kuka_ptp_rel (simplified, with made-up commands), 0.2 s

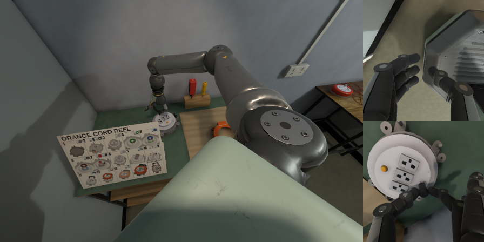R joints 85 48 -102 74 -68 1 92, 609 -367 909, 8 4 -100, 90 43 9, 13, tips 0 -16 144, 23 84 143, 0 15 146, -23 78 145. L joints 19 25 -128 50 -1 -19 -146, 121 283 435, 1 -1 -100, 1 -100 1, 13, tips 0 17 145, 23 -15 147, 0 -15 147, -23 -15 147. Torso joints 816. Base. Head -46 52. Camera 107 -55 1536, 43 -44 -79, -72 -70 0

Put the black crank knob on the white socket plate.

R: PTP_REL {A1 -0.21, A2 0.33, A3 0.36, A4 -0.65, A5 0.25, A6 1.32, A7 -0.84}
R: GRIP(0.3)
L: GRIP(14.0)
